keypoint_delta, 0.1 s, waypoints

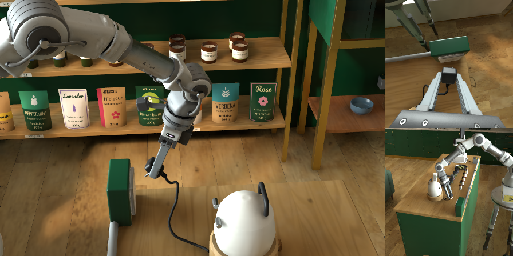R -87 768 1009, -35 93 7, 19 0 98, 35. Camera 910, 0 55 84, 100 1 0

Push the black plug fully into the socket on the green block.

R482497499478486490455486473
